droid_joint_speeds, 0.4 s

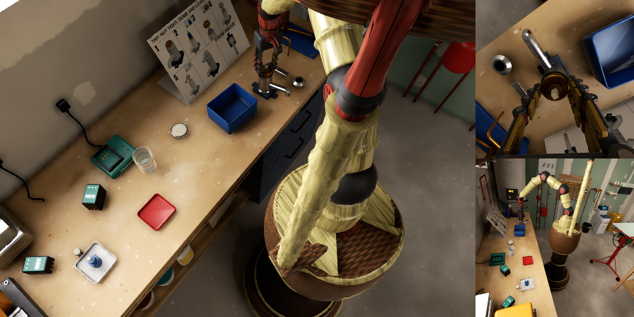R joints 16 25 34 78 0 42 -9, 637 -168 1036, 1 0 -100, 11 99 0, 48. Torso joints 383. Base. Camera -136 375 2048, 42 -22 -88, -50 -87 -2

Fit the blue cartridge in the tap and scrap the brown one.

[0.00, 0.00, 0.00, 0.00, -0.01, 0.01, -2.03, 0.71, 0.000, 0.000, 0.000, 0.000]
